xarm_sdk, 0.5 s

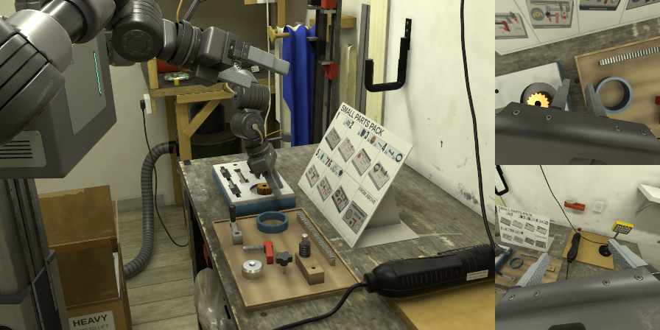R 515 -237 534, 82 37 -43, 53 -78 34, 110. L 530 298 85, 38 3 -92, -14 -99 -9, 30. Camera 549 -1079 722, -7 92 -38, 100 6 -4
right.set_servo_cartesian([514.7, -237.1, 534.3, 141.3, -56.8, 68.1])
right.set_gripper_position(850)
left.set_servo_cartesian([529.5, 297.9, 85.4, -174.7, -21.9, -9.9])
left.set_gripper_position(235)

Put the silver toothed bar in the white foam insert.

right.set_servo_cartesian([514.7, -237.0, 534.0, 141.3, -56.8, 68.1])
left.set_servo_cartesian([559.3, 241.2, 85.4, -168.8, -20.8, -32.0])
